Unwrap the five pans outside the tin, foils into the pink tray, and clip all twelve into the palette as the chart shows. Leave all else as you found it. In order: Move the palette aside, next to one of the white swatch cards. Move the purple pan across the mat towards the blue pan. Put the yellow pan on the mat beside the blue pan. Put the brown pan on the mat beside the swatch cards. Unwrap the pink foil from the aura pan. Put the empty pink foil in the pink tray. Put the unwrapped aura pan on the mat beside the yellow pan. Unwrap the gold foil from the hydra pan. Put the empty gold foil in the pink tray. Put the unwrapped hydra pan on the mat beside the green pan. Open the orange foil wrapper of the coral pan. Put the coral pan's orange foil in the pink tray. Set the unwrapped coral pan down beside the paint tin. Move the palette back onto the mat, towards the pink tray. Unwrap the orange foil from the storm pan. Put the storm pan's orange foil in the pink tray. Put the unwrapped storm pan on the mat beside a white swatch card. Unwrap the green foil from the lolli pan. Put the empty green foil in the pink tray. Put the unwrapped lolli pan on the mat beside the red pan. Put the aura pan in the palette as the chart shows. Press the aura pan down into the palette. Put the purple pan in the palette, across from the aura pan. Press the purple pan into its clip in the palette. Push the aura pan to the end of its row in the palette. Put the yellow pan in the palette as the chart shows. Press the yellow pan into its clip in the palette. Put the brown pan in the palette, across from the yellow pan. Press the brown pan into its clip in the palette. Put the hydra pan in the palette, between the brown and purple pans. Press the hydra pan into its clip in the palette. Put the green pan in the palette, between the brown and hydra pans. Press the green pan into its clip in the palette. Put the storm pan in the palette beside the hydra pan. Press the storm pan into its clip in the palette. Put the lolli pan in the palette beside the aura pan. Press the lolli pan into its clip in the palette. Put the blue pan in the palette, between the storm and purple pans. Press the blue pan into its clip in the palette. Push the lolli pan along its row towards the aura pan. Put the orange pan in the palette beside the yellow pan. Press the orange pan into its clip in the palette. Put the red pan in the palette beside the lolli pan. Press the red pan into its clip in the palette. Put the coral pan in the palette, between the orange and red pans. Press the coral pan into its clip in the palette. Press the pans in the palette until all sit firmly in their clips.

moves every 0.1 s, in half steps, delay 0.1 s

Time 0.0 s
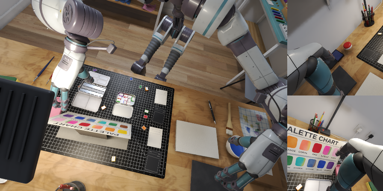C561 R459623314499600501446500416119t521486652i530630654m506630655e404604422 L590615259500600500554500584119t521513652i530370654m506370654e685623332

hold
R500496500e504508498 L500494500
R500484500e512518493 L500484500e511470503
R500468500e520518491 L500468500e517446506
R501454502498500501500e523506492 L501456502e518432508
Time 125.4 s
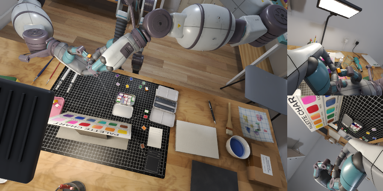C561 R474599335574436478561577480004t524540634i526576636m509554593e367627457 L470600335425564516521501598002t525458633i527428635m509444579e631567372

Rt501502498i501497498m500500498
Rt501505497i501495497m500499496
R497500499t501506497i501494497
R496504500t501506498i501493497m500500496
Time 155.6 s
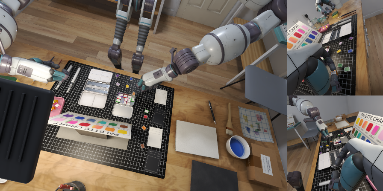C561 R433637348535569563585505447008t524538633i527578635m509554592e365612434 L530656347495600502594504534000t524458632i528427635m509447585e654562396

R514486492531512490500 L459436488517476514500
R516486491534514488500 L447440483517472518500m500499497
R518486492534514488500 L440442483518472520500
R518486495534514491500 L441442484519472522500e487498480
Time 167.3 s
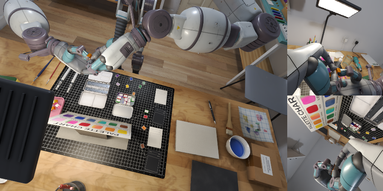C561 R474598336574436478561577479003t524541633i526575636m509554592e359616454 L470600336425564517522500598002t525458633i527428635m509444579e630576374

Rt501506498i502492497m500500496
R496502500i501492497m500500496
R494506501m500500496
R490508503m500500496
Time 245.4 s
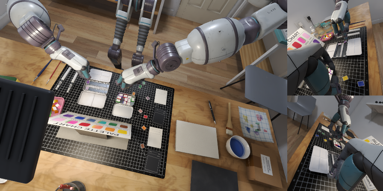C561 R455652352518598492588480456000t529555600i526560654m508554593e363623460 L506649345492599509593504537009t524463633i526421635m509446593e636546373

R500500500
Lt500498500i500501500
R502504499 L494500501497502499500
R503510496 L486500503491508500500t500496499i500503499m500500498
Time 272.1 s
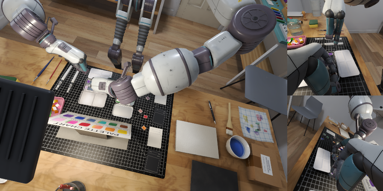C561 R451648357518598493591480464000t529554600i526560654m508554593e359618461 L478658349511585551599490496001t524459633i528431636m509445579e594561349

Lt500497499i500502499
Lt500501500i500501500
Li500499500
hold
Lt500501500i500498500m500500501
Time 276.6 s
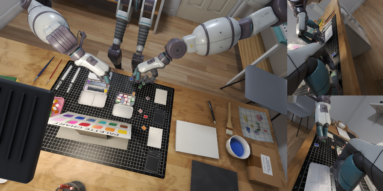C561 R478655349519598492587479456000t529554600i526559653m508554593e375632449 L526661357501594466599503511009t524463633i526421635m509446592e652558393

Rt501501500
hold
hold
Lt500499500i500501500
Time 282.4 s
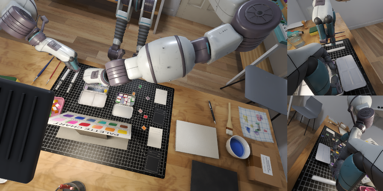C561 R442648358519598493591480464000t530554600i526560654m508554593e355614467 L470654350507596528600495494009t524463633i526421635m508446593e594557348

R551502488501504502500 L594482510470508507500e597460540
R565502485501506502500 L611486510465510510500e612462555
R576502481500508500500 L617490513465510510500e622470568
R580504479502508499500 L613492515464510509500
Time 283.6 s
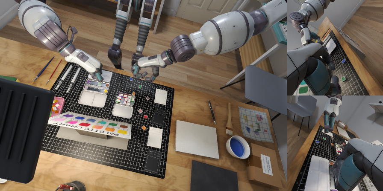C561 R469652351518598493588480457000t530554600i526560654m508554593e369627452 L523648353490594469598504479009t524463633i526421635m508446593e651548390

L499500498500500500500
hold
R500502500 L500502500
R499506498498502501500 L498516501500502500500
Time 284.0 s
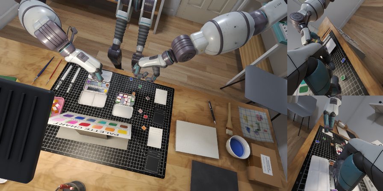C561 R469652351518598493588480457000t530554600i526560654m508554593e369627452 L523648353489594468598504479009t524463633i526421635m508446593e652549392

R498512496 L495534498500506500500
R498514496 L493550495499508498500
R498512496 L492554490499506498500
R499510498 L495546491500504500500
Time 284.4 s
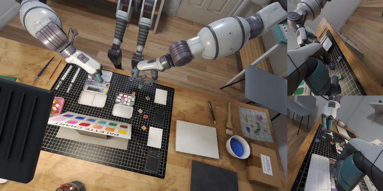C561 R468654350518598492588480456000t530554600i526560654m508554593e370627453 L522655353489594469597503475009t524463633i526421635m508446593e650551389

R501508497 L498532492
R501508497 L500516496
R499506498
R500506500
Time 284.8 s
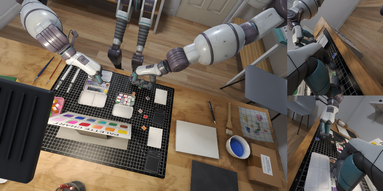C561 R468656350518598492588480456000t530554600i526560654m508554593e370628453 L522661351488594469596503474009t524463633i526421635m508446593e647554386

R499508498
hold
hold
R500508500 Lt500498500i500502500
Lt500495500i501505500
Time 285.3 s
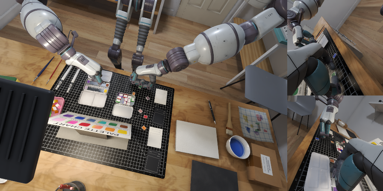C561 R468656349518598492588480456000t530554600i526560654m508554593e370628453 L522661351488594469596503474009t524463633i526421635m508446593e647554386

hold
Li501505500
Lt500498500i500505500
Lt500498500i500505500
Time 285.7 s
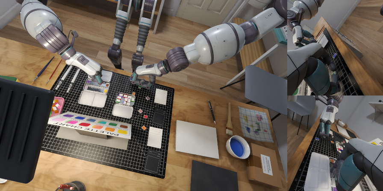C561 R468656349518598492588480456000t530554600i526560654m508554593e370628453 L521661351488594469596503474002t524458633i527426636m508446593e647554386

Lt500497500i500505500
Ri500499500 Lt500500499i500501499
Lt501498498i501503497m500500497
Lt501497498m500501496
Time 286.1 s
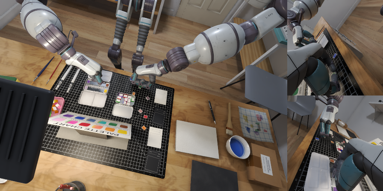C561 R468656349518598491588480456000t530554600i526560654m508554593e370628453 L521661351488594469596503474000t524458633i527429636m508446593e647554386

R500506500 L499498498t501495498i501504498
R500492500 L499482498504498498500t500497499i500503499m500500496e501482497
R496476502 L494462497507496496500i500502500m500500496
R479458507 L470456496515494494500
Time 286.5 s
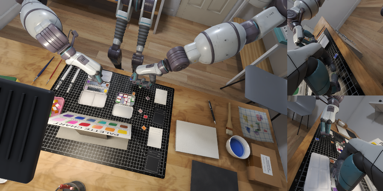C561 R468655349518598492588480456000t530555600i526559654m508554593e370628453 L522659351489595470597503474000t524458633i527429635m508446587e647553385

R459452516500496500500 L447464495523492492500m500499498
R436456521499492498500 L420480492531490490500e423488419
R427462524500492500500 L401494491535488490500e399490405
R428468524500492500500 L394502490537486489500e386500405
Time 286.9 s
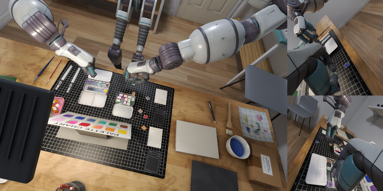C561 R459646353518598491589480459000t530555600i526559654m508554593e364622455 L510653351496599486598501481000t524458633i527429636m508445585e639549376

R441472521502494499500 L394502490537486489500e385504415
R459480516502494499500 L397502491535488490500e386510426
R472486511 L399504492534488491500
R485492506 L411502492530488493500
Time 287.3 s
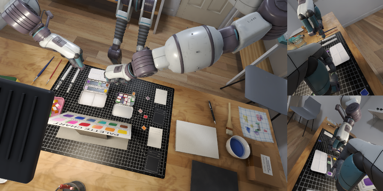C561 R448641357519598492591480463000t530555600i526559654m508554593e356615461 L489653350505599513599496489000t524458633i527429636m508445585e615549358

L425502493526490493500
L445502496519492494500e439518477
L461502496512494498500e457510485
L481502499506498499500
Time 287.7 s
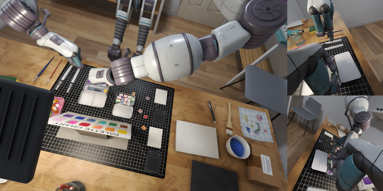C561 R447640357519598493591480463000t530555600i526559654m508554593e355614462 L474653350510595530600492495000t524458633i527429636m508445585e598554350

hold
R500500500
L500500500
L500502500
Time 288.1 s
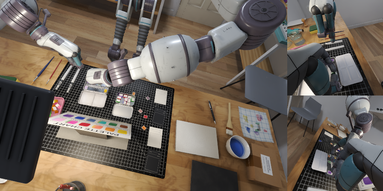C561 R447640357519598493591480463000t530555600i526559654m508554593e355614462 L473654350510594532600491495000t524458633i527429636m508445585e595555349

L500512500
L503524496
L504528498500498500500
L502522499
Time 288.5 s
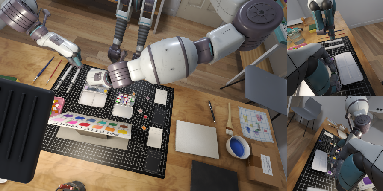C561 R447640357519598493591480463000t530555600i526559654m508554593e355614462 L473657350510594532600491495000t524458633i527429636m508445585e595556349

L500512500
hold
L500500500498500501500
hold
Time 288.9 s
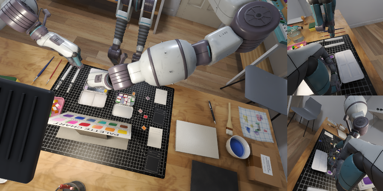C561 R447640357519598493591480463000t530555600i526559654m508554593e355614462 L473659349509594532600492496000t524458633i527429636m508445585e595558349

hold
Lt501499500
Lt500499500i500501500
Lt500501500i500499500
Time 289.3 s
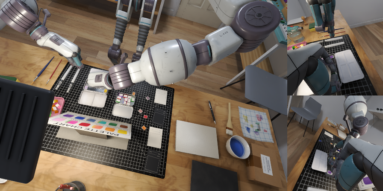C561 R447640357519598493591480463000t530555600i526559654m508554593e355614462 L473659350509595531600492496000t524458633i527429636m508445585e595558349

hold
Lt500502500i500498500
Lt500504500i499494500m500500503
Lt500506500i499493500m500500506
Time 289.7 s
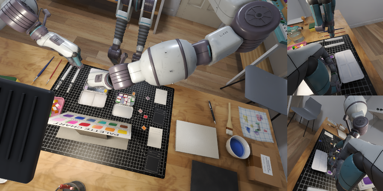C561 R447640357519598493591480463000t530555600i526559654m508554593e355614462 L473659350509595531600492496002t524459633i527427636m508445585e595558349

Lt500504500i499494499m500500506
Lt500501500m500500503
Lm500500502
L500496500m500500502
L502480499498498501500
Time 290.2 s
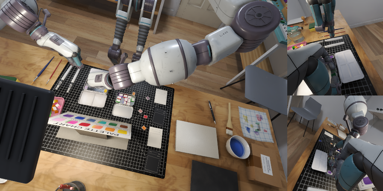C561 R447640357519598493591480463000t530555600i526559654m508554593e355614462 L473659350509595531600492496010t524463633i526421635m508445591e595558349

R502502499 L506464499494494501500e514460501
R514506497 L523462496487488501500
R530512493500502500500 L545472494483482498500
R550518486500506500500 L568484487477478496500
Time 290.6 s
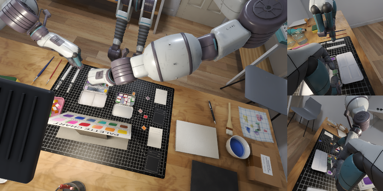C561 R447641357519598493591480463000t530555600i526559654m508554593e356615462 L475654349507596527600492501009t524463633i526420635m508445592e598551350

R561524482500508500500 L581490485475476496500e571452534
R573528480500508500500 L585492485475474496500e586478544
R575530479500506500500 L584494486475474496500e590504551
R569530480498506501500 L584496486472474495500e587514555
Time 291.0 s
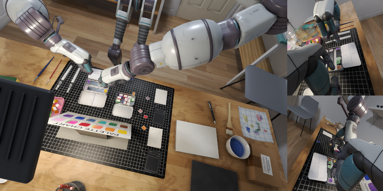C561 R459645354519598493589480459000t530555600i526559654m508554593e362621456 L490651345506599512598491519009t524463633i526420635m508445592e613542357

R555526483498504501500 L583494484472474495500
R539526492 L583496484471474493500
R526518493 L584494483471474493500
R513512495 L583494484472474495500
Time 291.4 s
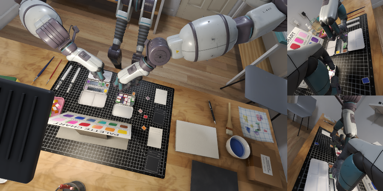C561 R471651350518598492588480457000t530555600i526559654m508554593e370627451 L507650341509599494592494539009t524463633i526420635m508445592e631546369

L580496483474476494500e557520558
R500500500 L569498485477478495500
L558500489481482495500
L544500492485486494500
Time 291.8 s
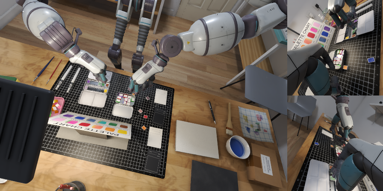C561 R473652350518598492588480457000t530555600i526559654m508554593e372628450 L524648337514597478584501555009t524463633i526420635m508445592e644551381

L531500494488490495500
L514500497
hold
hold
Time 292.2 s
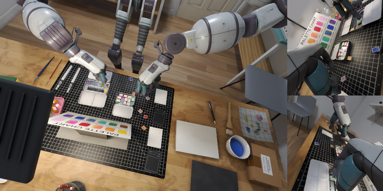C561 R473652350518598492588480457000t530555600i526559654m508554593e372628450 L530648335518594471579503561009t524463633i526420635m508445592e648554386

L500500500
L500502500
R499506498 L502518499500498500500
R499512498500502500500 L502536499500496500500
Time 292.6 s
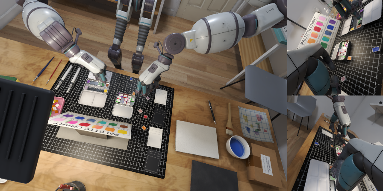C561 R473652350518598492588480457000t530555600i526559654m508554593e372628450 L530648335518594471579503561009t524463633i526420635m508445592e648554386

R499514498 L503548496500496500500e489518488
R499510498 L505552493500496500500
R499508498 L506544490
R501510497 L505532493
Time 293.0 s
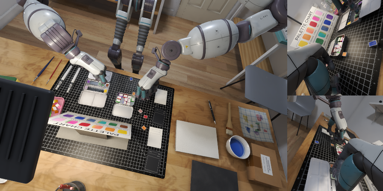C561 R473654349518598491587480456000t530555600i526559653m508554593e372629451 L531658334519594472577503564009t524463633i526420635m508445593e645557384

R501512497
R499508498 L502504499
R499506498 L500500500
R499508498
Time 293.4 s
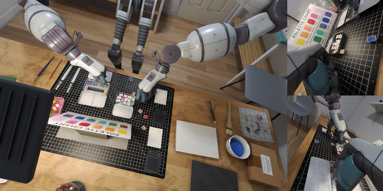C561 R473656349518598491587480456000t530555600i526559653m508554593e372630451 L532661334519594472577503563009t524463633i526420635m508445593e645559383

R499508498
hold
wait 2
Lt500499500i500501500
Lt500496500i500505500
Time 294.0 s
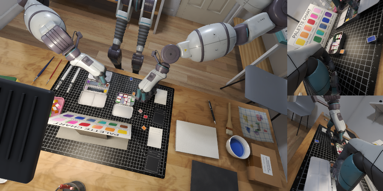C561 R473656349519598491587480456000t530555600i526559653m508554593e372630451 L532661334519594472577503563009t524463633i526420635m508445593e645559383

hold
Lt500496500i500505500
Li500505500
Lt500498500i500505500
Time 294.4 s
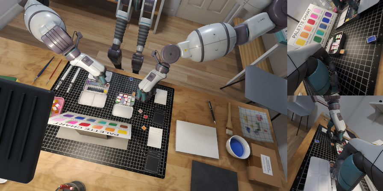C561 R473656349519598491587480456000t530555600i526559653m508554593e372630451 L532661334519594472577503563003t524459633i527426635m508445592e645559383

Lt500497500i500505500
Lt500501500i500501500
Lt501499499i501502499m500500499
Lt501498498i501503498m500501496
